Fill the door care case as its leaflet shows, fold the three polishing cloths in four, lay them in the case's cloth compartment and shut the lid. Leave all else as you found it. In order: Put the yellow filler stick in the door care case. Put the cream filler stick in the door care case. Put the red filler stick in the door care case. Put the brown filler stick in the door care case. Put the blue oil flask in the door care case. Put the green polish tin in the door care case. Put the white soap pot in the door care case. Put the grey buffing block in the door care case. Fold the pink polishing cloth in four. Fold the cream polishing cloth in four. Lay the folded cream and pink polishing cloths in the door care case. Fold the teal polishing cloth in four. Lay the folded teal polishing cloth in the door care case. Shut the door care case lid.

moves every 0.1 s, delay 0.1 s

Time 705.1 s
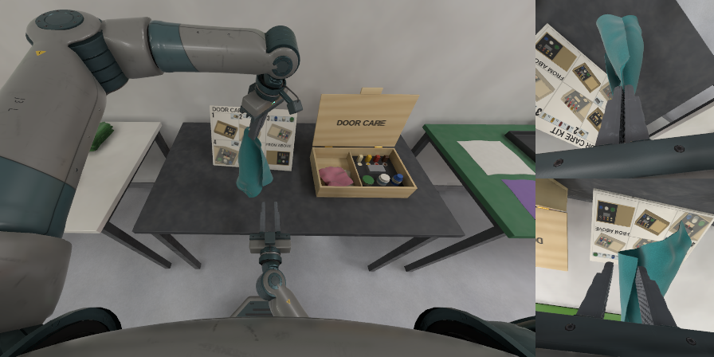C553 R502655340501506600400503501033e552654205 L488600370473594521439500421003e423531339 E500552

R489497502503515501500e475503526 L505499500501488500500e514487499
R489497501503515501500e477503529 L506498500501488500500e513492500
R492497501503511501500e488504531 L505499500500490500500e510498501
R495497500e504506531 L503499499500494500500
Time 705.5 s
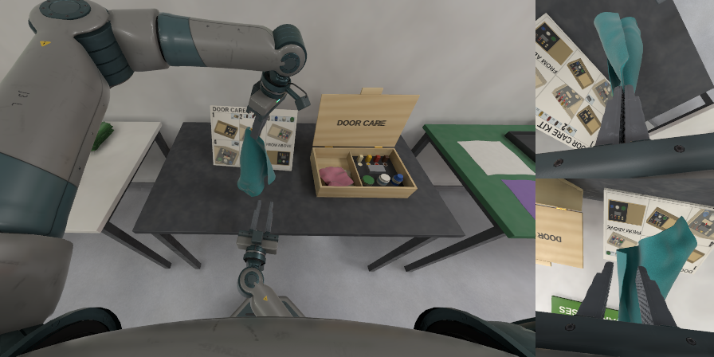C553 R498654341518503598402502518033e544655213 L490600370470594517451500413003e428527339 E500552

Re518507532
Re523507534
R500499499500501500500e521506534
R498499499500504500500e504503528 L502499499500497500500
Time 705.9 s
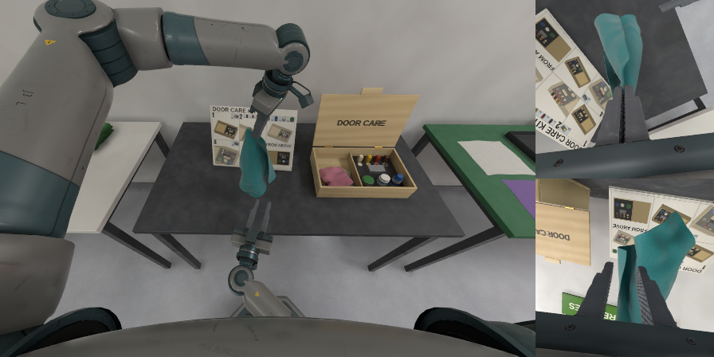C553 R497654341523502597403501523033e547657223 L491600370469594515455500411003e430527338 E500552

R494499500501508500500 L503499500500493500500
R492498500501509500500 L504499500500492500500
R493498500501509500500 L503499499500492500500
R496498500501506500500
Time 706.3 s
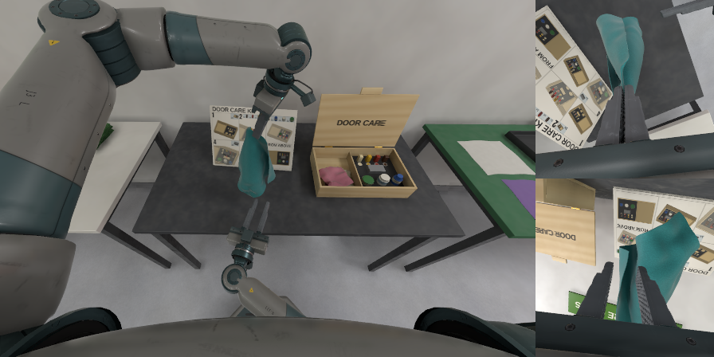C553 R495654341530501595405501530033e545657230 L491600371469594513460500408003e431528339 E500552

R498499500501504500500 L502499498500497500500
hold
hold
R501499499
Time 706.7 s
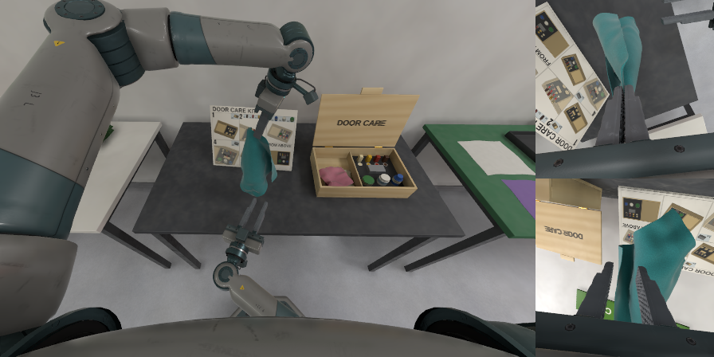C553 R494654342536500593407500536033e540657231 L492600371468594512465500406003e433528339 E500552

hold
hold
hold
hold
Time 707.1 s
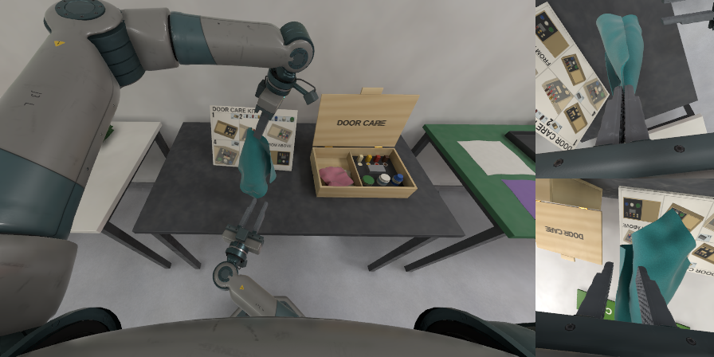C553 R494654342536500593407500536033e540657231 L492600371468594512465500406003e433528339 E500552

hold
R501499499 L501499499
hold
hold
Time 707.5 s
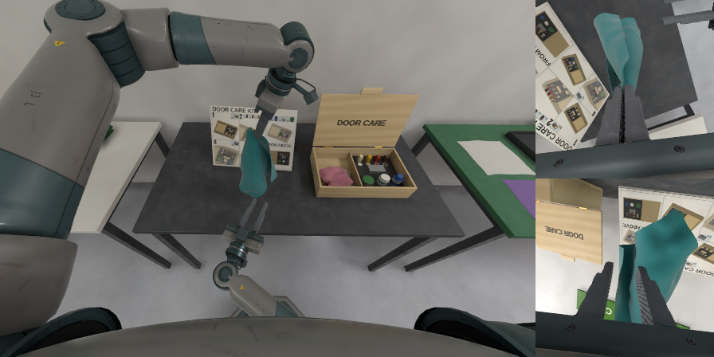C553 R494654342536500593407500536033e540657231 L492600371468594512465500406003e433528339 E500552

hold
hold
hold
hold
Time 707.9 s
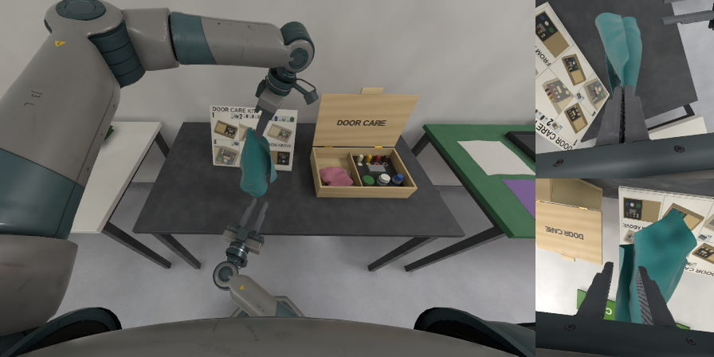C553 R494654342536500593407500536033e540657231 L492600371468594512465500406003e433528339 E500552

hold
hold
hold
hold
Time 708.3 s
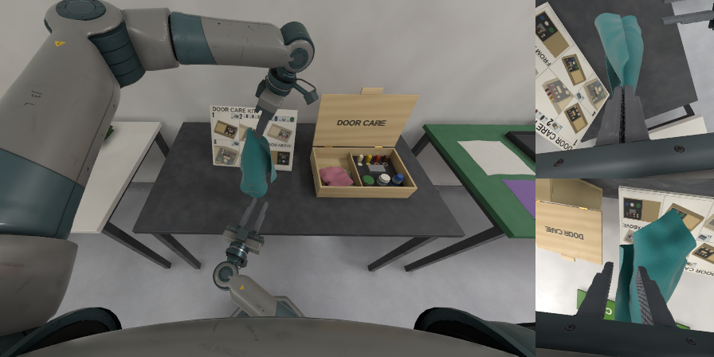C553 R494654342536500593407500536033e540657231 L492600371468594512465500406003e433528339 E500552

hold
hold
hold
hold
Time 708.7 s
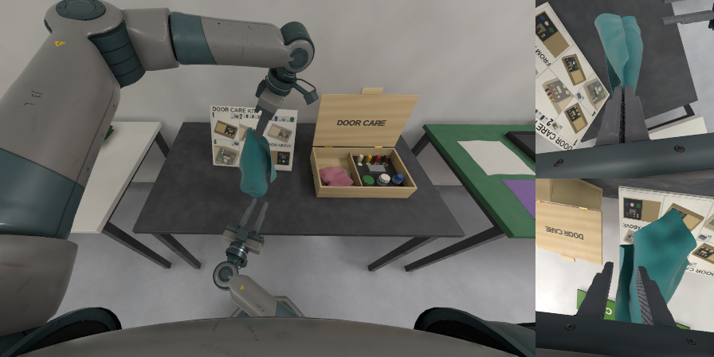C553 R494654342536500593407500536033e540657231 L492600371468594512465500406003e433528339 E500552

hold
hold
hold
hold
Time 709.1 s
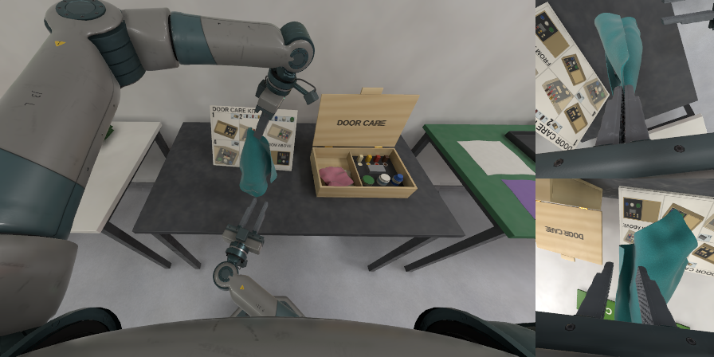C553 R494654342536500593407500536033e540657231 L492600371468594512465500406003e433528339 E500552

hold
hold
hold
hold
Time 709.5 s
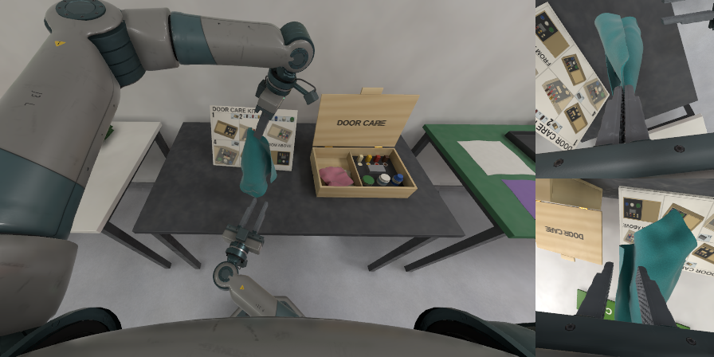C553 R494654342536500593407500536033e540657231 L492600371468594512465500406003e433528339 E500552

hold
hold
hold
hold
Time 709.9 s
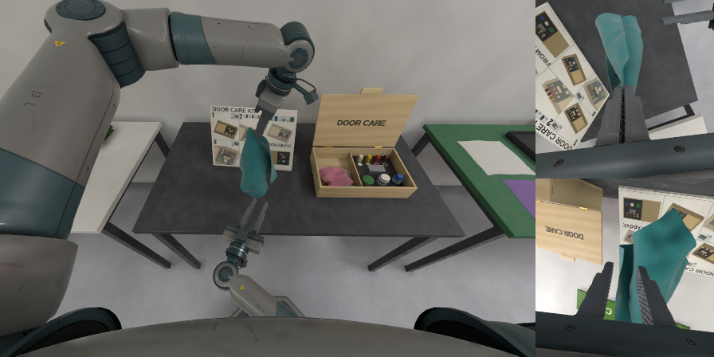C553 R494654342536500593407500536033e540657231 L492600371468594512465500406003e433528339 E500552

hold
hold
hold
hold
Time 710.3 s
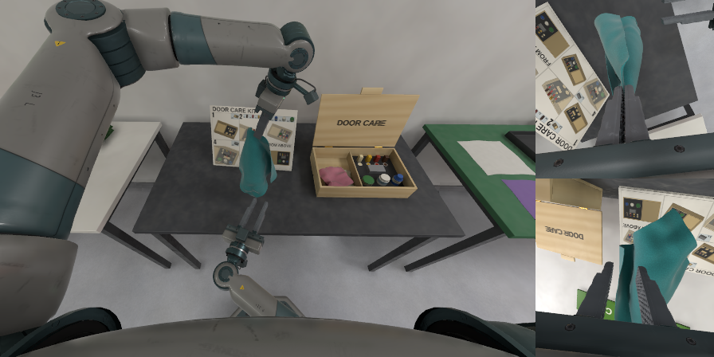C553 R494654342536500593407500536033e540657231 L492600371468594512465500406003e433528339 E500552

hold
hold
hold
hold
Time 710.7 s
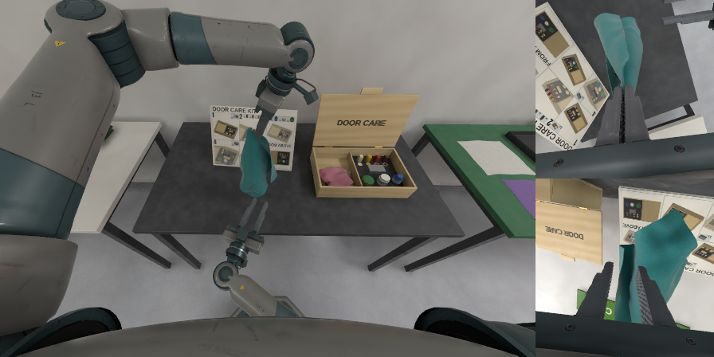C553 R494654342536500593407500536033e540657231 L492600371468594512465500406003e433528339 E500552

hold
hold
hold
hold
R502499502500500500497
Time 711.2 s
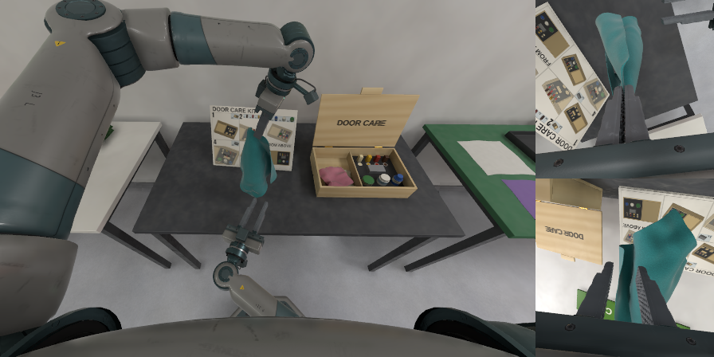C553 R494654342536500593407500536033e540657231 L492600371468594512465500406003e433528339 E500552

R504499506500501500496
R508499513500502500500
R511499519500503501500
R513498523500503501500
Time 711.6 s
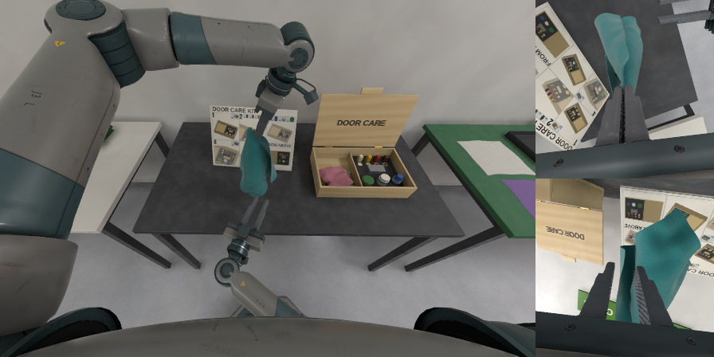C553 R496654345537500593407500537029e540657233 L492600371468594512465500406003e433528339 E500552

R513498524
R511498522500502500500
R510499519500502500500
R509499518
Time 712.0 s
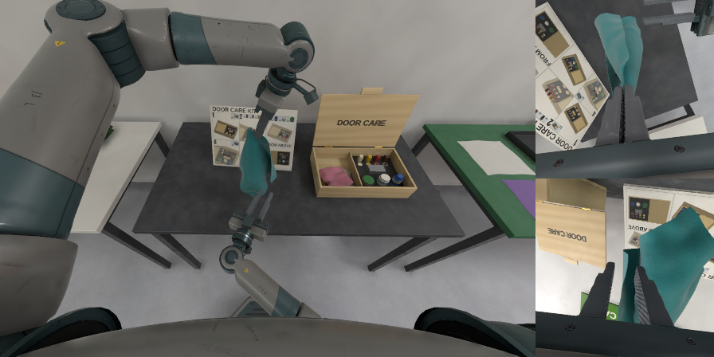C553 R500653353540500592408500540029e540656238 L492600371468594512465500406003e433528339 E500552

R508499517500501500500
R508499516
R507499515500501500500
R506499512
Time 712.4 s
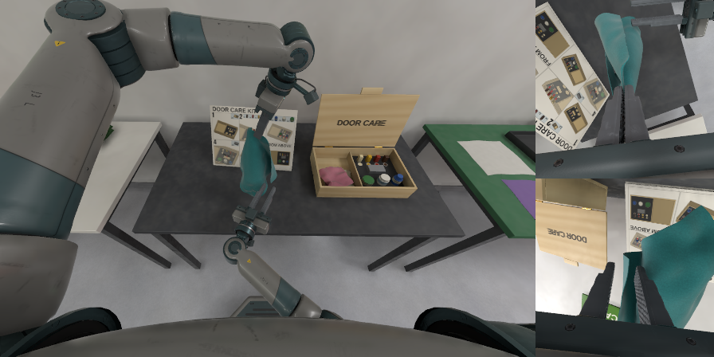C553 R502653359541500591409500541029e540656242 L492600370468594512465500406003e433528339 E500552

R504499508
R503499504
hold
hold
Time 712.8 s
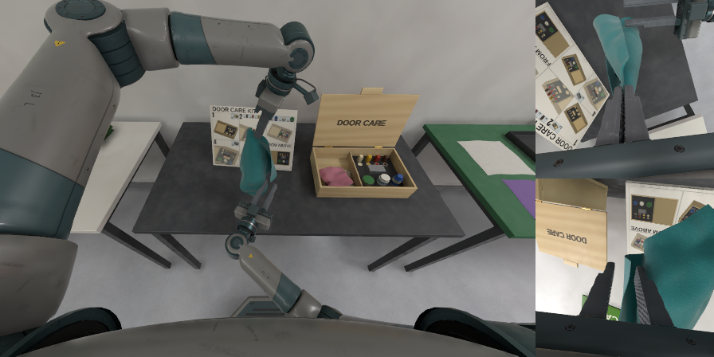C553 R504653362542500591409500542029e540656245 L492600370468594512465500406003e433528339 E500552

hold
hold
hold
hold
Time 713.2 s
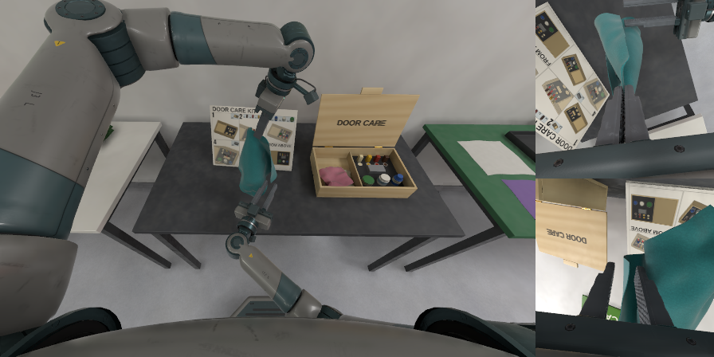C553 R504653362541500591409500541029e540656245 L492600370468594512465500406003e433528339 E500552

R500499499
hold
hold
hold
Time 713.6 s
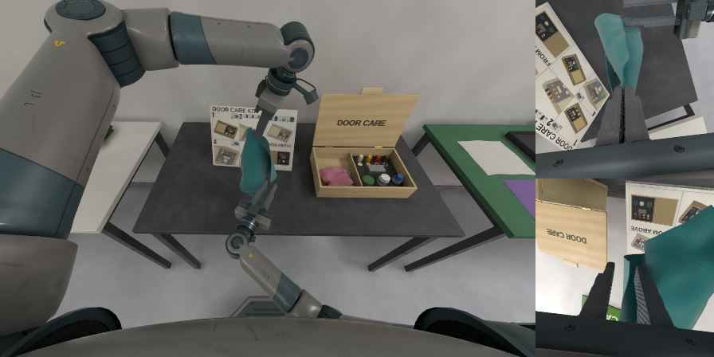C553 R504653362541500591409500541029e540656245 L492600370468594512465500406003e433528339 E500552

hold
hold
hold
hold
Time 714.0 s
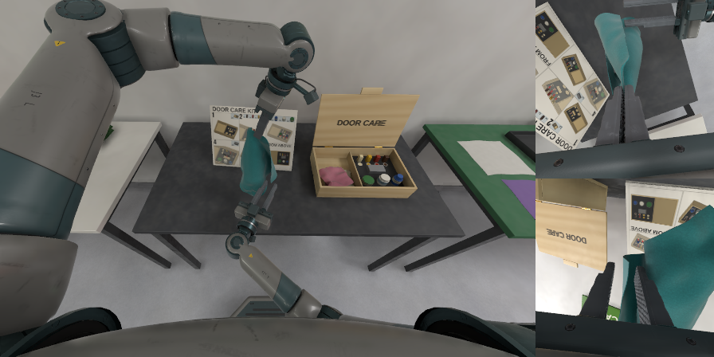C553 R504653362541500591409500541029e540656245 L492600370468594512465500406003e433528339 E500552

hold
hold
hold
hold
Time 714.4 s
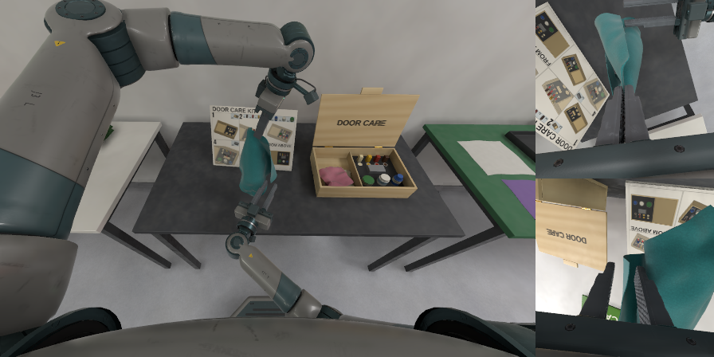C553 R504653362541500591409500541029e540656245 L492600370468594512465500406003e433528339 E500552

hold
hold
hold
R502499503
R503499507
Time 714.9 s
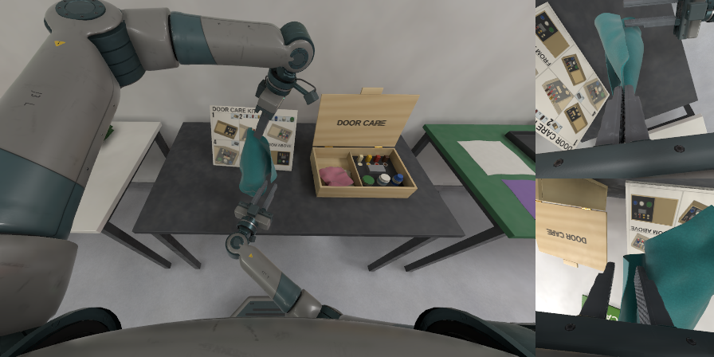C553 R504653362541500591409500541029e540656245 L492600370468594512465500406003e433528339 E500552

R505499512500501500500
R506500514
R507500516500501500500
R507500515500501500494e506498521
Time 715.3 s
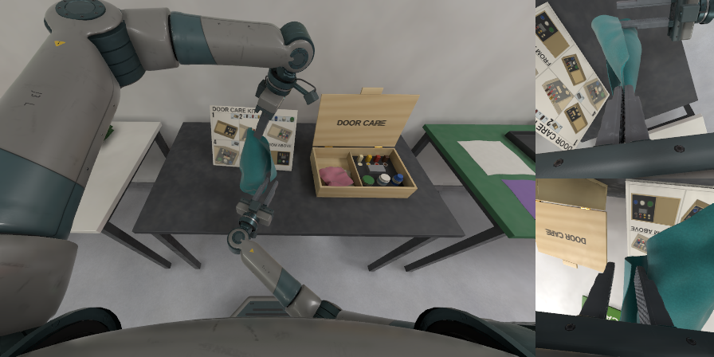C553 R505653366542500591409500542029e540656247 L492600370468594512465500406003e433528339 E500552

R506499513e506498520
R505499509e505498515
R503499505
hold
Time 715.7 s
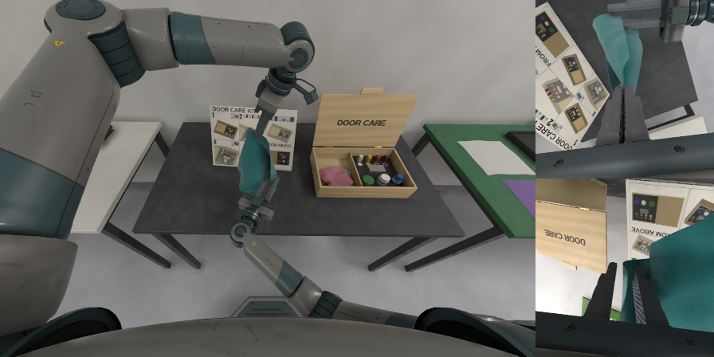C553 R507653370543500590410500543023e542655253 L492600370468594512465500406003e433528338 E500552

hold
R500499499500500500494
hold
R501499499500500500497
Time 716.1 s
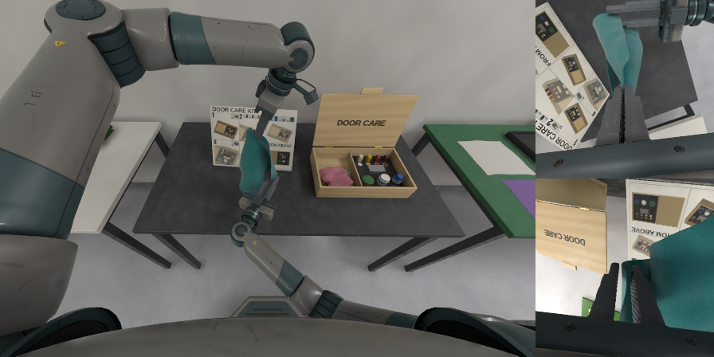C553 R507653371543500590410500543017e542655253 L492600370468594512465500406003e433528339 E500552

R501499499
R501499499500500500495
hold
R500499499500500500497
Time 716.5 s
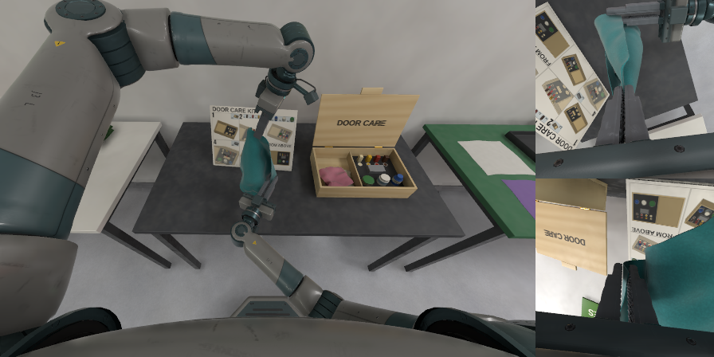C553 R507653371543500590410500543009e542655253 L492600370468594512465500406003e433528339 E500552

hold
R500499499500500500497
hold
hold
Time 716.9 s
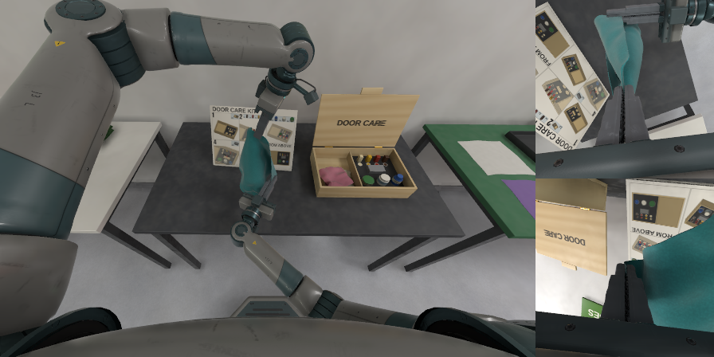C553 R507653371543500590410500543002e542655253 L492600370468594512465500406003e433528339 E500552

R500499499500500500504
hold
hold
hold
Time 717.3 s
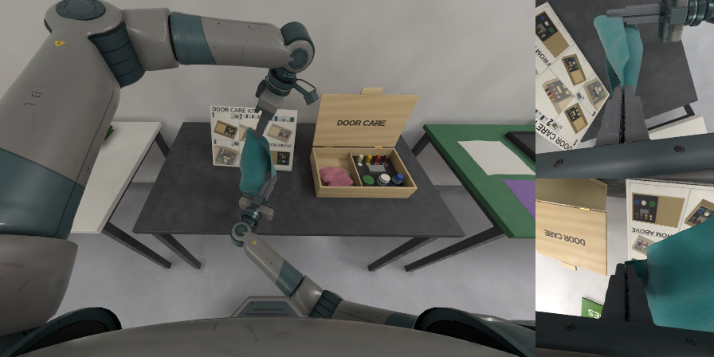C553 R507654371543500590410500543002e542655253 L492600370468594512465500406003e433528339 E500552

hold
hold
hold
hold
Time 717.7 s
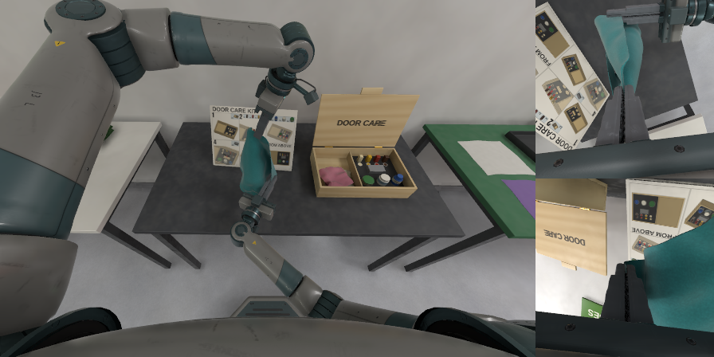C553 R507654371543500590410500543002e542655253 L492600370468594512465500406003e433528339 E500552

R501499499
R501499498499499500500 L500499498
R503498498498496500500 L499499497500499498500
R504497497496493500500 L498500496499499497500
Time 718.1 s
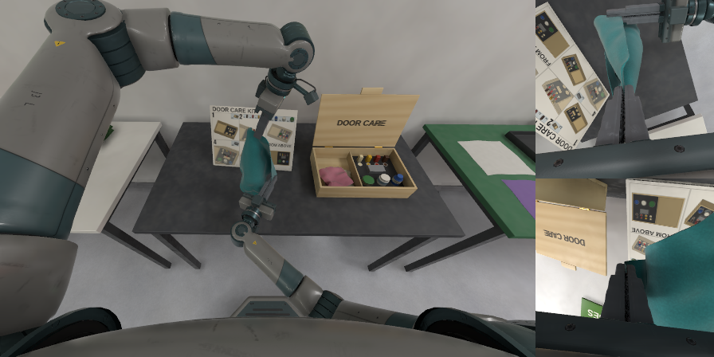C553 R507653371542501591409500542002e542655253 L492600370468594512465500406003e433528339 E500552

R506495497494490500500 L497501495499499495500
R507494496492487500500 L497502495498499493500
R509493495491485500500 L496502494498499492500
R509493494490483499500 L495502494497499491500
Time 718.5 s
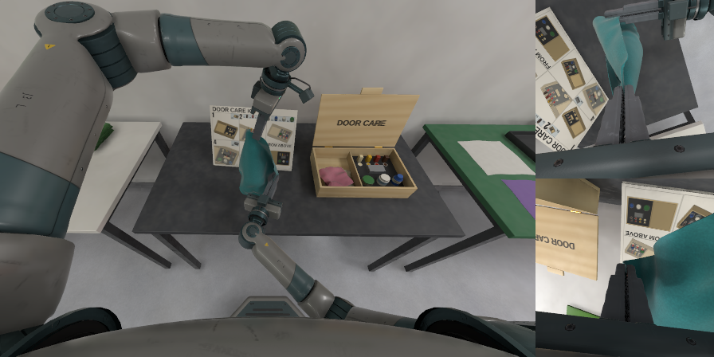C553 R509652370531508595405503531002e549657250 L491601369474596510466501406003e428529338 E500552

R509492494490483499500 L495503493497499491500
R509492493490482500500 L495503493497498491500
R509493493490482500500e550497507 L495503493497498492500
R509493493490482500500e552494513 L495502494497498492500
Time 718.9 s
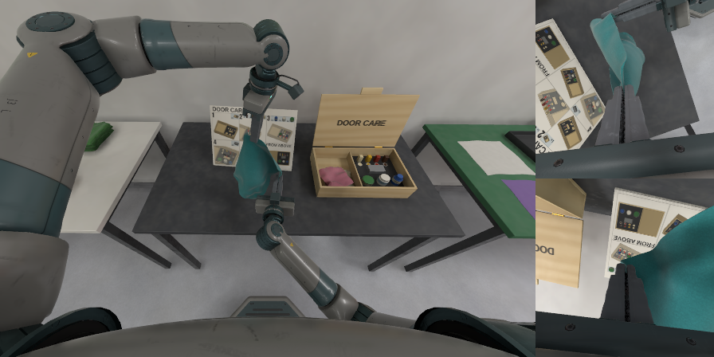C553 R512650368512520597401506511002e563658247 L489602367484599506467501405003e420532338 E500552

R509493493490482499500e553491518 L495502494497499491500
R509492492489482500500e553487520 L495502494497499491500
R508492492489482500500e554483524 L495503493497499491500
R508492491489482500500e555479526 L494502493497498491500
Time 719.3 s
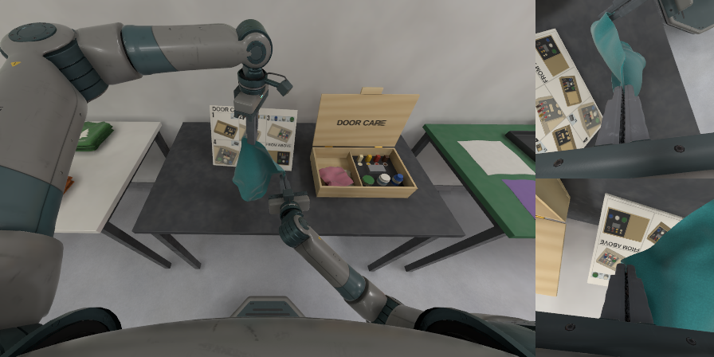C553 R515648366492532594401506489002e581655251 L487603366494600503469501405003e412535336 E500552

R509493491489482499500e556475528 L495502493497498491500
R509493490489482499500e556472529 L494502494497498491500
R509493490489482499500e554468530 L495502493497499491500
R509493490489483499500e552465530 L495503493497499492500
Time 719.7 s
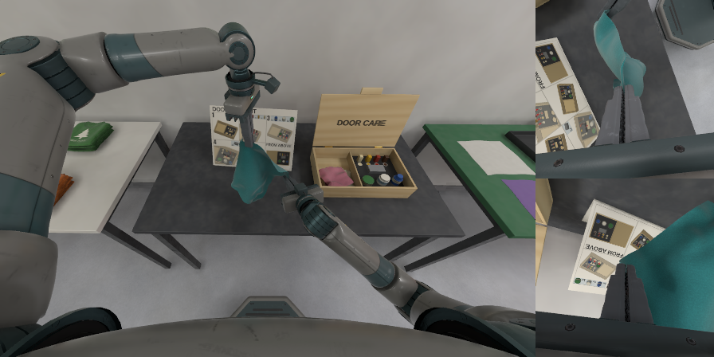C553 R518646363473543586405505468002e599648259 L485604364505600499471501404003e404538334 E500552

R508492490489483497500 L495504492498499491500
R507491490490483495500 L495505491498498491500
R505489489490483492500 L495507490498498491500
R504489489491483490500 L494509489499498491500
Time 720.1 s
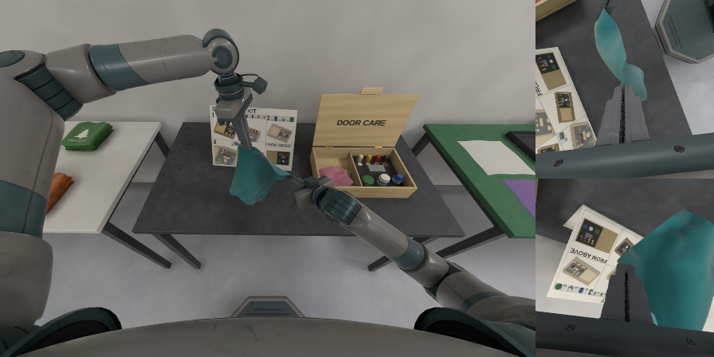C553 R521643360459554573414503450002e615636268 L484606361515599497472501404003e396542332 E500552

R503489489491483488500 L495511488499498490500
R503488489491483487500 L495511488499497490500
R503488489491483487500 L495510488499497490500
R503488489491483487500 L495511488500498490500
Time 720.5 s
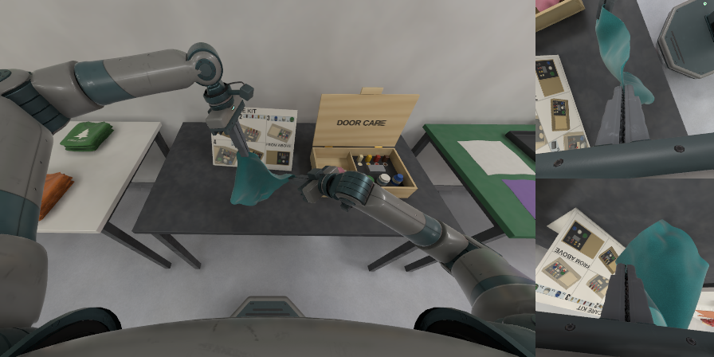C553 R522639357455567559426509433002e624623280 L482610358526597496475503403003e388548328 E500552

R503488488492483486500 L496511488500498490500
R504487488492483486500 L496511488500498491500
R504487488492483486500 L496510487499497491500
R505487489492484487500 L495510488499497490500e478514483
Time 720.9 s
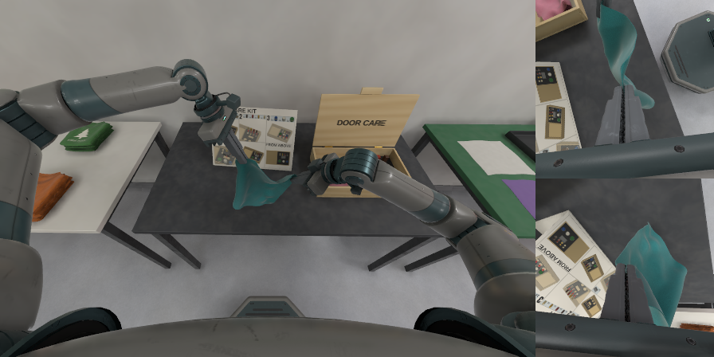C553 R523635353456579543442512419002e626612292 L481614354536593497478505403003e380554323 E500552

R505487489492484487500 L495511487499498490500e478515482
R505487488492484487500 L495510488500498490500
R505486488492483486500 L496510487500498490500
R505487488491483486500 L495510488500497490500
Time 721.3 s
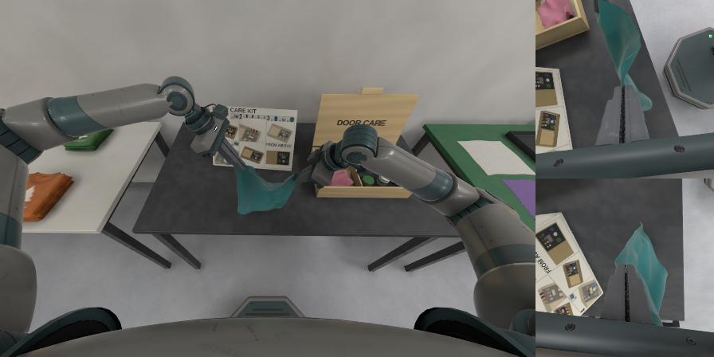C553 R525632349463589528461512409002e625603302 L479617350547588497481507402003e372559316 E500552

R506486489491483486500 L495511488499497491500
R506486489492484487500 L495510488499497491500
R506486489492484487500 L496510488500498491500
R507487489493485488500e485472524 L496509489500498491500
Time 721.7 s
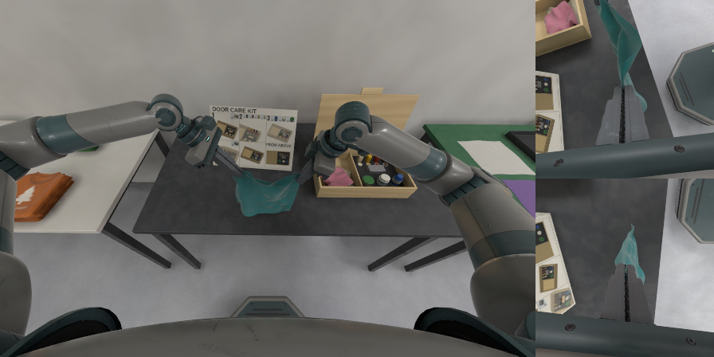C553 R527627346473596512481507402002e621594311 L478621347556583498485508401003e365565309 E500552

R506488491494487489500e489471521 L497507490500498492500
R505490493495490491500e492473517 L498505492500498494500
R503493495496493494500e495479512 L498503495500499496500
Re497484508 L499502497
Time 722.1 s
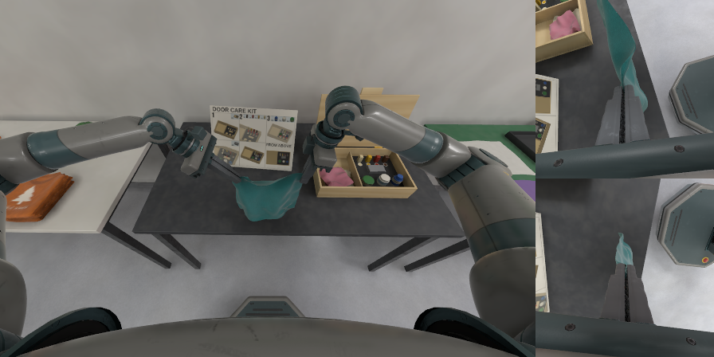C553 R529624343484599502496501400002e617585318 L477624344563578500488509401003e360569303 E500552

R502498498
L501500498
hold
hold
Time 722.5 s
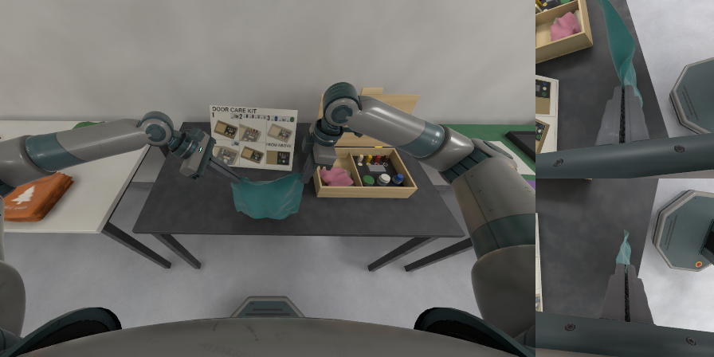C553 R529623343486599500498500400002e617581320 L476624343564577500488509401003e359570302 E500552

hold
hold
hold
hold
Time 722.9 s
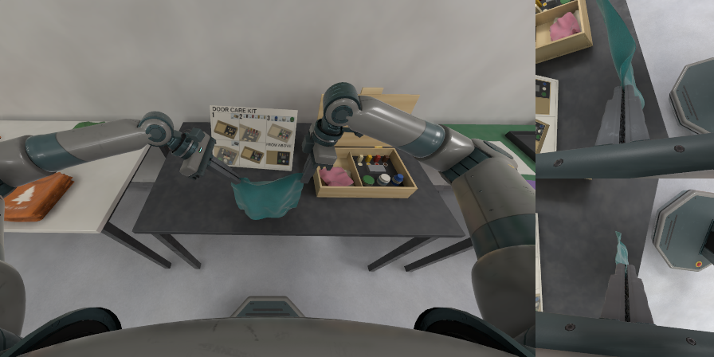C553 R529623343486599500498500400002e617581320 L477624343564577500488509401003e359570302 E500552

hold
hold
hold
hold
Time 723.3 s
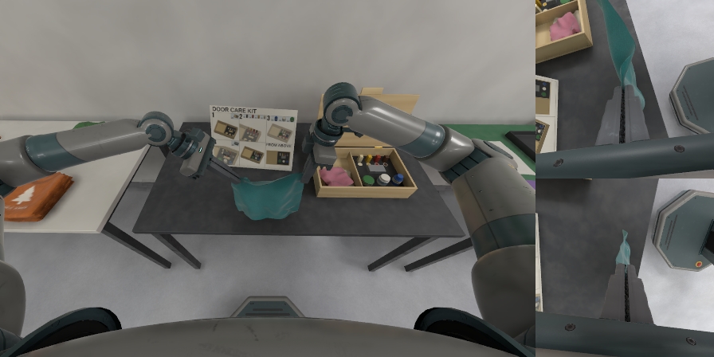C553 R529623343486599500498500400002e617581320 L477624343564577500488509401003e359570302 E500552

hold
hold
hold
hold
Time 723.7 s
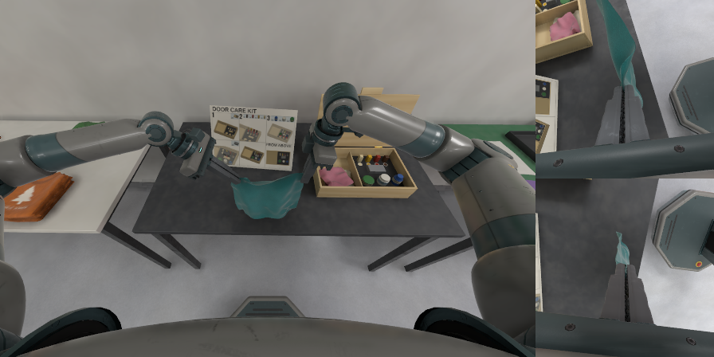C553 R529623343486599500498500400002e617581320 L477624343564577500488509401003e359570302 E500552

hold
hold
hold
hold
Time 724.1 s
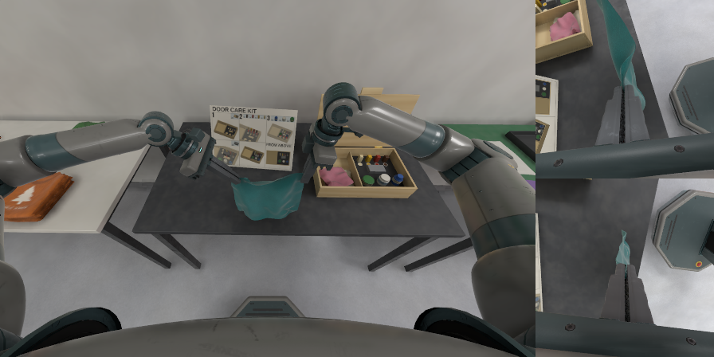C553 R529623343486599500498500400002e617581320 L477624343564577500488509401003e359570302 E500552

hold
hold
hold
hold
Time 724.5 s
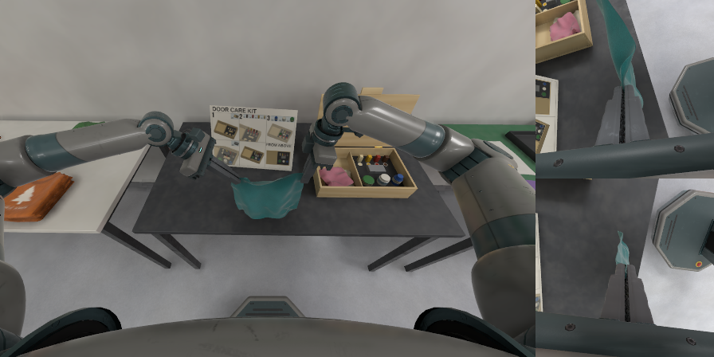C553 R529623343486599500498500400002e617581320 L477624343564577500488509401003e359570302 E500552

hold
hold
hold
hold
